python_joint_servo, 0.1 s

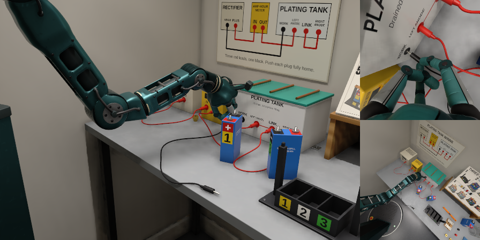R joints 33 22 86 7 -40 166, 581 -316 57, 38 -28 -88, -82 33 -46, 14, tips 0 29 105, 7 4 149, -7 4 149. Torso joints 627. Base. Camera -403 -572 437, 85 39 -35, 42 -91 0
arm.servo_j([0.570, 0.388, 1.499, 0.130, -0.706, 2.896])
arm.gripper.move(0.014)
arm.move_thumb(0.000, 0.029, 0.105)
arm.move_index(0.007, 0.004, 0.149)
arm.move_middle(-0.007, 0.004, 0.149)
torso.move(0.627)
base.move(0.000, 0.000, 0.000)

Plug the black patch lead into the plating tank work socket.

arm.servo_j([0.569, 0.393, 1.501, 0.128, -0.712, 2.898])
arm.gripper.move(0.019)
arm.move_index(-0.011, -0.006, 0.135)
arm.move_middle(0.011, -0.006, 0.135)
